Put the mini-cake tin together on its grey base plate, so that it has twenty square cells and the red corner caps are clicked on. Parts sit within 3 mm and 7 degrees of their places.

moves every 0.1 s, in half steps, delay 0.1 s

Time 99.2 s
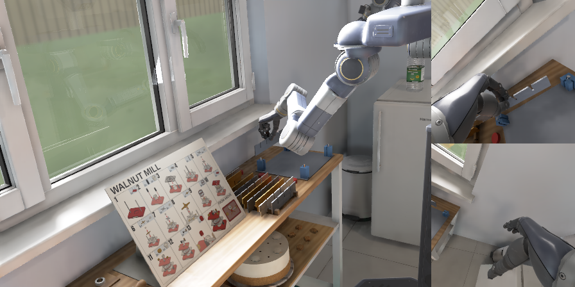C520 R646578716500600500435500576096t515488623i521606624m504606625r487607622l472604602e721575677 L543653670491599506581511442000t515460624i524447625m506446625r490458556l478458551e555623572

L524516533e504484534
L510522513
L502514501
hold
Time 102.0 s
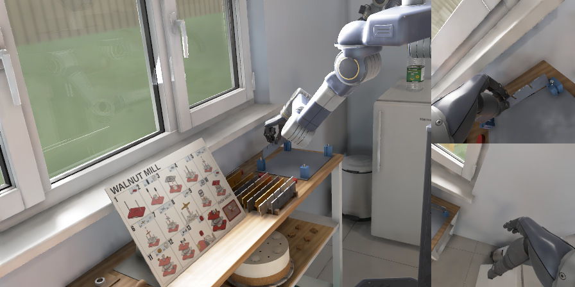C520 R646578716500600500435500576096t515488623i521606624m504606625r487607622l472604602e721575677 L548661676491599504583510445000t515460624i524447626m506446625r490457556l478458551e558620582

L500500496500500500500
L500496496
L500492496
L499488497
hold
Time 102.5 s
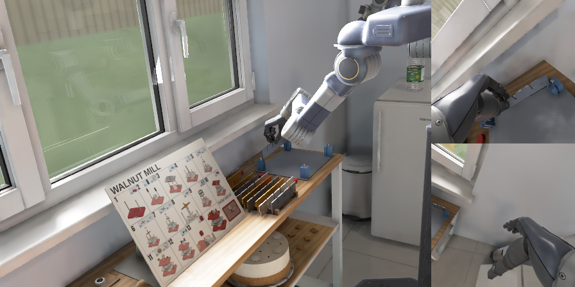C520 R646578716500600500435500576096t515488623i521606624m504606625r487607622l472604602e721575677 L548661676491599504583510445000t516460624i524447626m506446625r490457556l478458551e558620582

L501496498t500491497m500504498
hold
hold
L496496499496502500500
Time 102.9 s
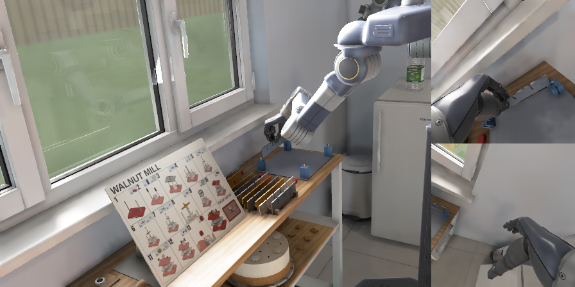C520 R646578716500600500435500576096t515488623i521606624m504606625r487607622l472604602e721575677 L548660676491599504583510445000t515460624i524447626m506446625r490457556l478458551e558620582

L494496500492502503500
L496500499495502502500
L501504498
L501504496
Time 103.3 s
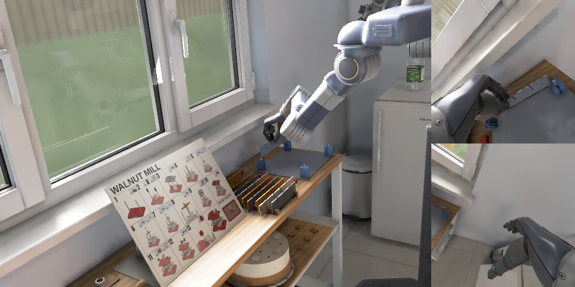C520 R646578716500600500435500576096t515488623i521606624m504606625r487607622l472604602e721575677 L548660676489599500582509444000t515460624i524447626m506446625r490457556l478458551e558619584

L502502494500502500500
L502500494500504500500
L501500496
L501502498
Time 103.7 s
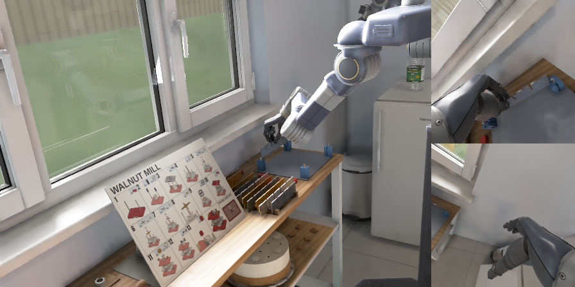C520 R646578716500600500435500576096t515488623i521606624m504606625r487607622l472604602e721575677 L548660676490599500582509443000t515460624i524447626m506446625r490457556l478458551e558619583

L500504500
L500504500503498499500
L499502497
hold
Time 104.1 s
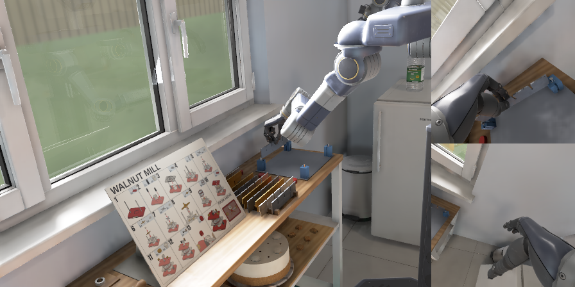C520 R646578716500600500435500576096t515488623i521606624m504606625r487607622l472604602e721575677 L548662677490599501582509443000t515460624i524447626m506446625r490457556l478458551e558620583

L501500496502498501500
hold
L501498496501498498500
hold
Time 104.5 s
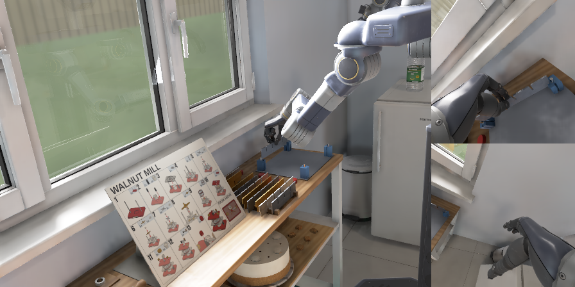C520 R646578716500600500435500576096t515488623i521606624m504606625r487607622l472604602e721575677 L548662676490599502582509444000t515460624i524447626m506446625r490457556l478458551e559620583

L499500497
L497500497502502501500
hold
hold
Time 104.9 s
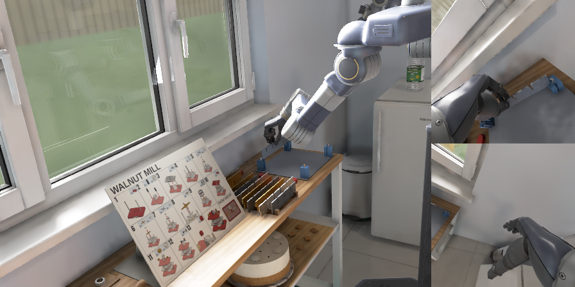C520 R646578716500600500435500576096t515488623i521606624m504606625r487607622l472604602e721575677 L548662676491600502582509444000t515460624i524447626m506446625r490457556l478458551e558620582

L501498498
hold
L501504498
L499510497
L500518496501500498500
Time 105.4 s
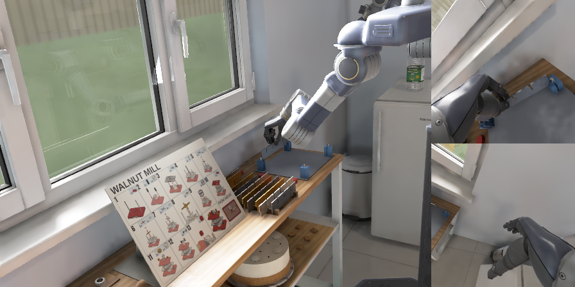C520 R646578716500600500435500576096t515488623i521606624m504606625r487607622l472604602e721575677 L548663676490600502582509444000t515460624i524447626m506446625r490457556l478458551e559620582

L500526496
L500530496
L500530496
L499522497e498500499
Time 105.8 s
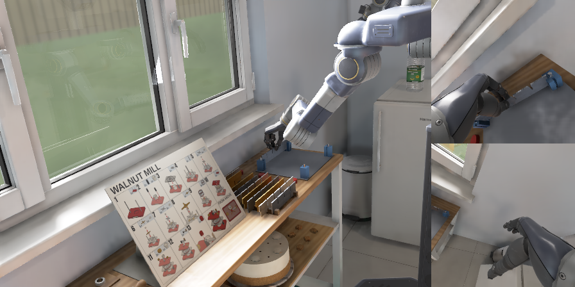C520 R646578716500600500435500576096t515488623i521606624m504606625r487607622l472604602e721575677 L548669676491600502582508444000t515460624i524447626m506446625r490457556l478458551e560622581

L499512497
L501504498
hold
hold
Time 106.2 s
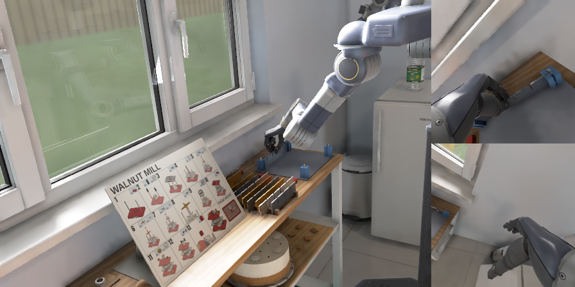C520 R646578716500600500435500576096t515488623i521606624m504606625r487607622l472604602e721575677 L548672676491600502582509444000t515460624i524447626m506446625r490457556l478458551e560622581

Lt500494498i499505498m500503498
Lt500498499i500502499m500501499
Lt500501500i500499500m500499500
Lt500502500i500497500m500498500
Lt500503500i500496500m500496500
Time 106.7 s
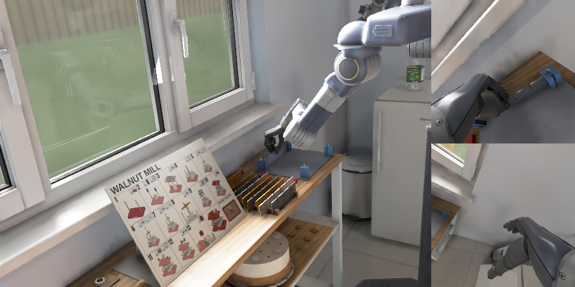C520 R646578716500600500435500576096t515488623i521606624m504606625r487607622l472604602e721575677 L548672676491600502582509444001t515462624i524446626m506445625r490457556l478458551e560622581

Li500497500
Li500497500m500499500r500501502l500501501
Ll501502503
Lm500500501r500502506l501502506
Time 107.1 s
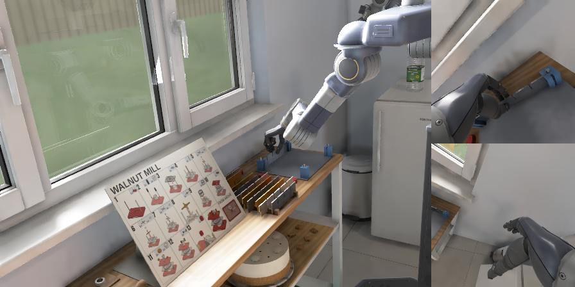C520 R646578716500600500435500576096t515488623i521606624m504606625r487607622l472604602e721575677 L548672676491600502582509444007t515464624i524442625m506442625r490458557l478459552e560622581

Lr500501504
L499498497
Lr500500502l500500502
Lr500500502l500500502
Lr500500502
L499490497i500501500r500500502
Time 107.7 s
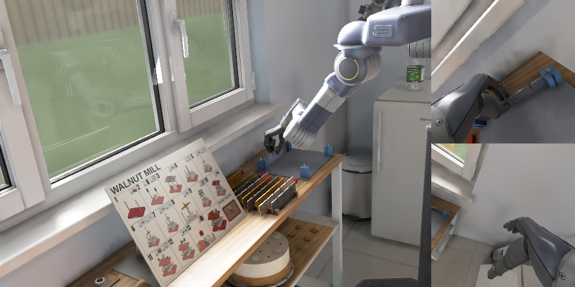C520 R646578716500600500435500576096t515488623i521606624m504606625r487607622l472604602e721575677 L548672676491600502582509444008t515464624i524441625m506442626r490459563l478461558e560622581

L499478497r500500502l501500501
L501462498
L500454494
L497460481
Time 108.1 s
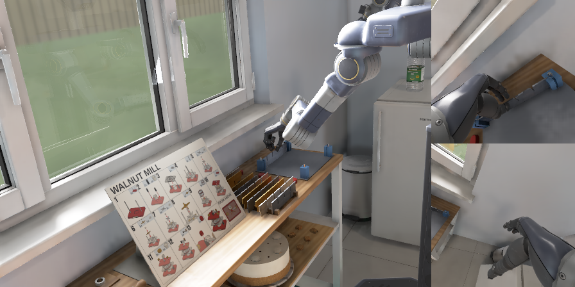C520 R646578716500600500435500576096t515488623i521606624m504606625r487607622l472604602e721575677 L548667676491600503582509444007t515464624i524442625m506442626r490459565l479461559e559622581

L491474462502500501500
L484490436r500501501
L480498415502500501500e502534419
L477500405e513536406
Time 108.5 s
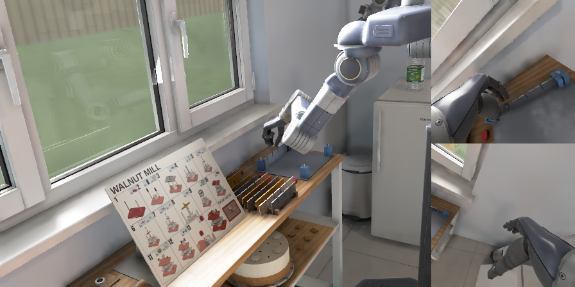C520 R646578716500600500435500576096t515488623i521606624m504606625r487607622l472604602e721575677 L546661668491600503582510444007t515464624i524442625m506442626r490459566l479461560e558625574

L477500401501502503500e534538404
L479500401501502503500e554538405
L480502404
L480500413502500501500e609536435
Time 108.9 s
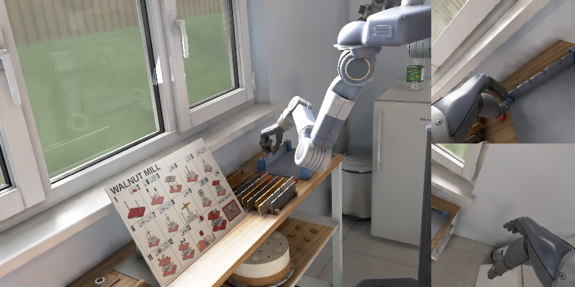C520 R646578716500600500435500576096t515488623i521606624m504606625r487607622l472604602e721575677 L541661647490599505582512444007t515464624i524442625m506442626r490460566l479461560e566633552

L483500422e641532465
L483500429501500503500
L481498433e670498537
L482498431501500503500e636484543
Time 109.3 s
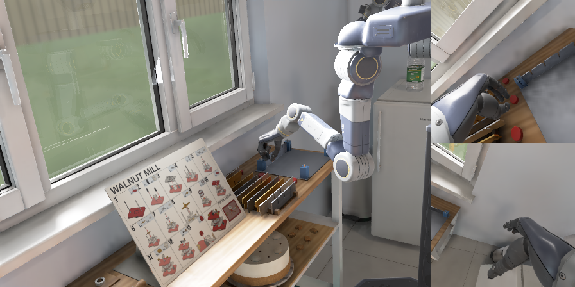C520 R646578716500600500435500576096t515488623i521606624m504606625r487607622l472604602e721575677 L537661630489599507581513443007t515464624i524442625m506442626r490460566l479461560e597640544

L484502425e598478530
L480504413499502502500e574478520
L477502401501502503500
L477500399
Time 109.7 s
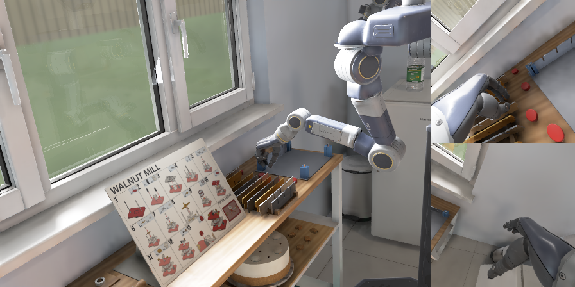C520 R646578716500600500435500576096t515488623i521606624m504606625r487607622l472604602e721575677 L533661613488599508581515443007t515464624i524442625m506442626r490460566l479461560e622635552

L478500403501500503500
L479502410
L482506426
L487518450500500500500
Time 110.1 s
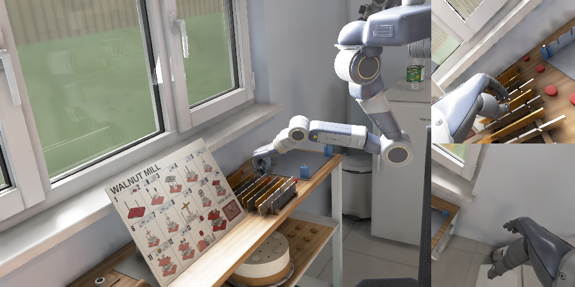C520 R646578716500600500435500576096t515488623i521606624m504606625r487607622l472604602e721575677 L528661592486599510581517443007t515464624i524442625m506442626r490460566l479461560e628633554

L494522472
L498514488
hold
hold
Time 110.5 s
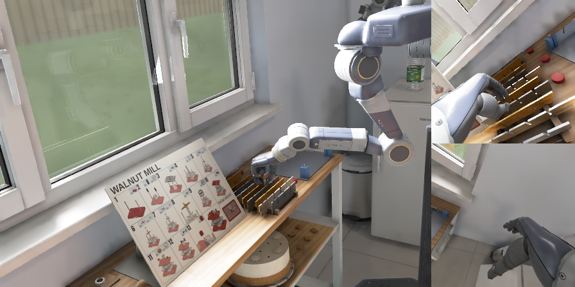C520 R646578716500600500435500576096t515488623i521606624m504606625r487607622l472604602e721575677 L526665586486599510580517443007t515464624i524442625m506442626r490460566l479461560e628633555

L501508498
L501516498502500501500
L501522498
L499524497
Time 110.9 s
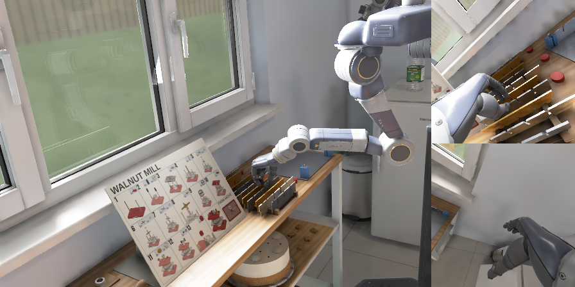C520 R646578716500600500435500576096t515488623i521606624m504606625r487607622l472604602e721575677 L526667586486598510580517443007t515464624i524442625m506442626r490460566l479461560e628632555

L499520497
L499512497
L501506498
hold
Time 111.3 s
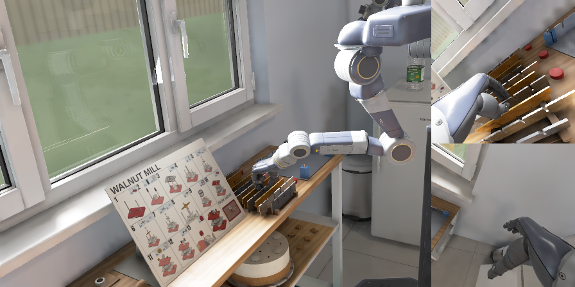C520 R646578716500600500435500576096t515488623i521606624m504606625r487607622l472604602e721575677 L526671586486598510580518443007t515464624i524442625m506442626r490460566l479461560e629632555

hold
L499500497t500496500i500504500m500505500
Lt500495500i500505500e499500508
Lt500495500i500506500m500506500
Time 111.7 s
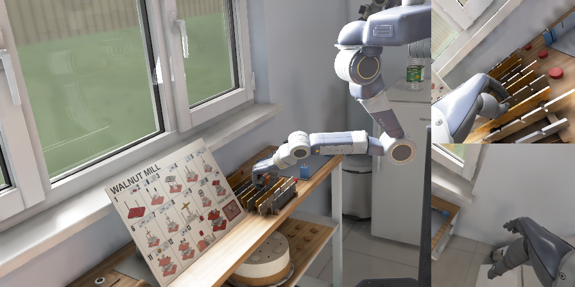C520 R646578716500600500435500576096t515488623i521606624m504606625r487607622l472604602e721575677 L526671586486598510580518443006t515464624i524443626m506442626r490460566l479461560e629632555

Lt500498500m500503500
Lt501495498i499502499m500502498r500500499l500500499
Lt501490496i498503498m500504497r500500497l500500497
Lt501489496
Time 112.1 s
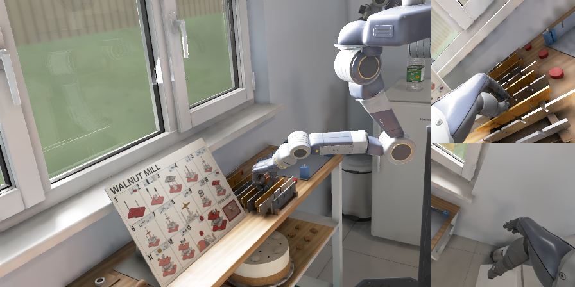C520 R646578716500600500435500576096t515488623i521606624m504606625r487607622l472604602e721575677 L526671586486598510580518443000t515462625i524447626m506447626r490460566l479461559e629632556

Li499505498m500505498r500500497
Lr500500497l501499498
Ll501499498
Lm499505498r500500497l501499498
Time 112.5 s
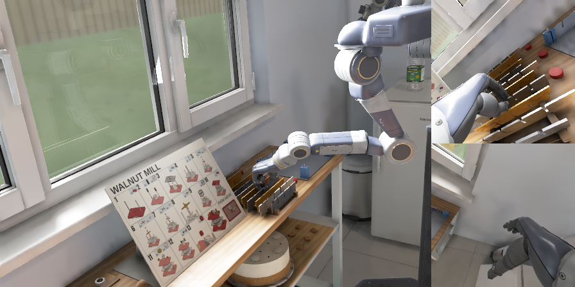C520 R646578716500600500435500576096t515488623i521606624m504606625r487607622l472604602e721575677 L526671586486598510580517443000t515460624i524447625m507446625r490460562l479460556e629632556

Lr500500497l500500498
Le497504481
Lr500499497l500500498e496506466
Le493504463
Le492502465
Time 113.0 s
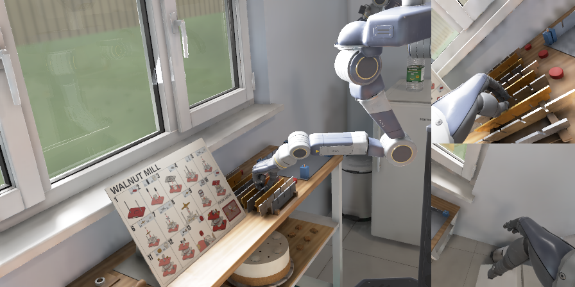C520 R646578716500600500435500576096t515488623i521606624m504606625r487607622l472604602e721575677 L526671586486598510580518443000t515460624i524447625m506447626r490460559l479460553e628633552

Lr500499499l500499499e492502465
Le492502467
Le491502468
Lr499499499l500499499e491502468
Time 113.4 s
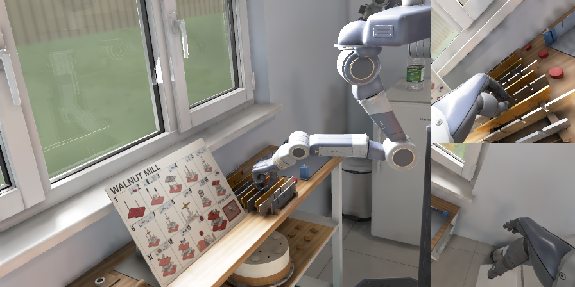C520 R646578716500600500435500576096t515488623i521606624m504606625r487607622l472604602e721575677 L526671586486598510580518443000t515460624i524447625m506447626r490459557l478459552e627633545

Le489500468
Le489500468
Le489500468
Le487498467
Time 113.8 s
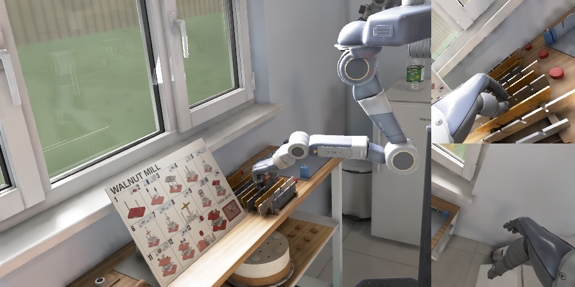C520 R646578716500600500435500576096t515488623i521606624m504606625r487607622l472604602e721575677 L526671586486598510580518443000t515460624i524447625m506447626r490458556l478458551e625633537

Le486496469
L501498498e486496471
L501492498e490500481
L501482498e495502496
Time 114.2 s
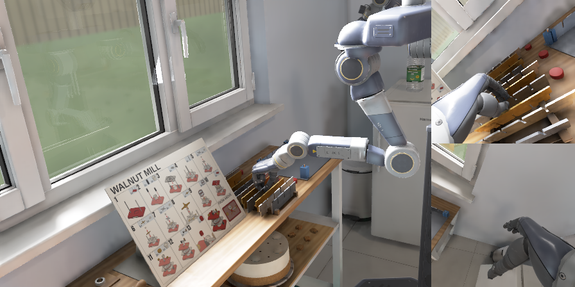C520 R646578716500600500435500576096t515488623i521606624m504606625r487607622l472604602e721575677 L526671586486598510580517443000t515460624i524447625m506447626r490458556l478458551e622633530

L501468498e496502505
L499452497
L499444497
L501442498
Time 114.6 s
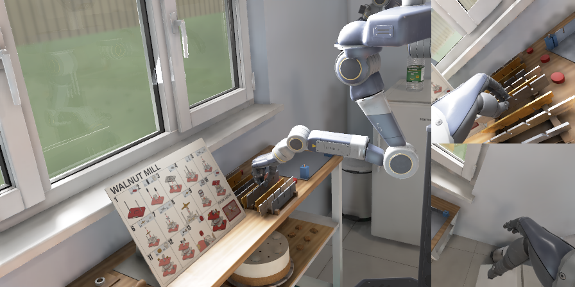C520 R646578716500600500435500576096t515488623i521606624m504606625r487607622l472604602e721575677 L526664586486598510580518443000t515460624i524447625m506447626r490458556l478458551e621633530

L506450502
L512464509
L530480529
L547492549499502497500
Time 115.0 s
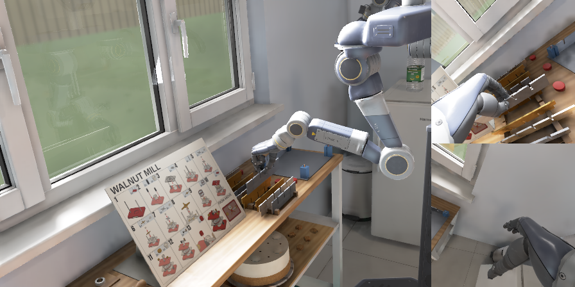C520 R646578716500600500435500576096t515488623i521606624m504606625r487607622l472604602e721575677 L527654587486598510581518443000t515460624i524447625m506447626r490458556l478458551e619634532

L560498560
L567498565499500497500
L570498568499500497500
L571500571499500497500e464508494
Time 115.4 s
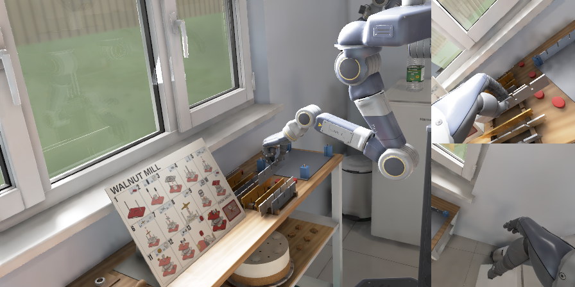C520 R646578716500600500435500576096t515488623i521606624m504606625r487607622l472604602e721575677 L540653600487599509580516443000t515460624i524447625m506447626r490458556l478458551e619633528

L571500571499500497500
L569500570499500497500
L567498569499500497500
L569498570499502497500
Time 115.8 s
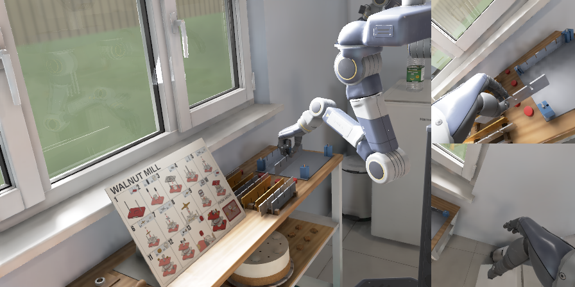C520 R646578716500600500435500576096t515488623i521606624m504606625r487607622l472604602e721575677 L556653616489599508581514443000t515460624i524447625m506447626r490458556l478458551e610636529

L571500571499502497500
L569500570499500497500
L570498568499500497500
L568498568
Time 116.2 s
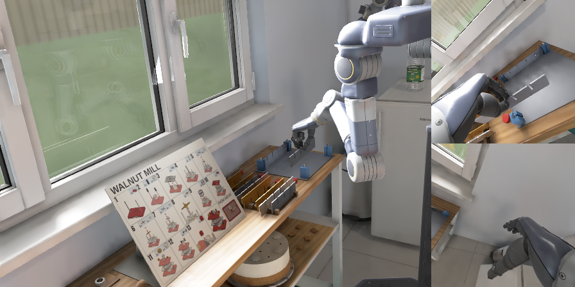C520 R646578716500600500435500576096t515488623i521606624m504606625r487607622l472604602e721575677 L571653632490599507581512442000t515460624i524447625m506447626r490458556l478458551e598639542

L560502560499500497500
L549506549500500496500
L533514530
L516522513
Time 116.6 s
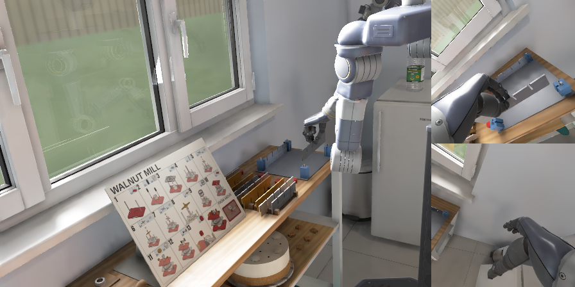C520 R646578716500600500435500576096t515488623i521606624m504606625r487607622l472604602e721575677 L585654646491599506581510442000t515460624i524447625m506447626r490458556l478458551e589639559

L506516502
L501506498500502500500
L499500497
hold
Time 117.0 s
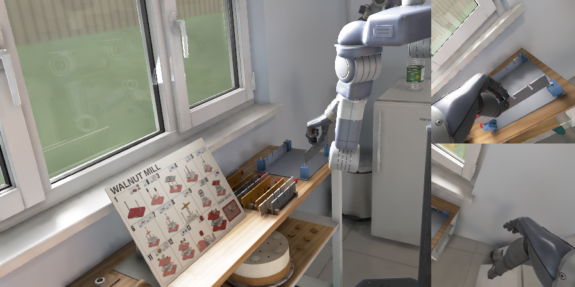C520 R646578716500600500435500576096t515488623i521606624m504606625r487607622l472604602e721575677 L587657648492599506581510442000t515460624i524447625m506447626r490458556l478458551e589639560

hold
L500502496499498502500
L501504496498498506500
L503506497499500508500
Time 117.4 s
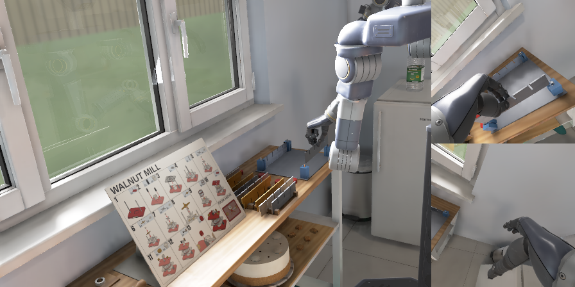C520 R646578716500600500435500576096t515488623i521606624m504606625r487607622l472604602e721575677 L587658648491599505581511442000t515460624i524447625m506447626r490458556l478458551e589639560

L503506497499500508500
L501508496
L499506497499500502500
L499504497499498502500
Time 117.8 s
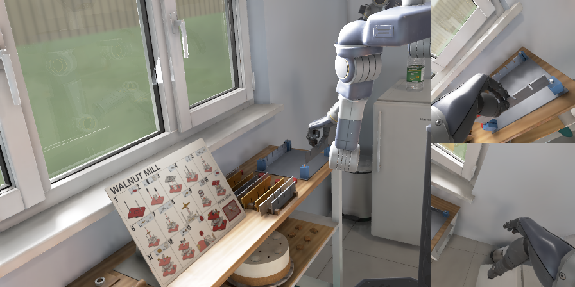C520 R646578716500600500435500576096t515488623i521606624m504606625r487607622l472604602e721575677 L587660648486599504580514442000t515460624i524447625m506447626r490458556l478458551e589639560

L498502499500498500500
L498502499500498500500
L496500499500496500500
L499500497
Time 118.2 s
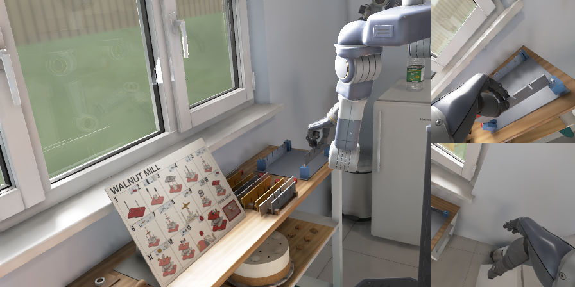C520 R646578716500600500435500576096t515488623i521606624m504606625r487607622l472604602e721575677 L587660648486599503581514443000t515460624i524447625m506447626r490458556l478458551e589639561

L501504498501500498500
L503504499503502499500
L503504499503502499500
L501502498
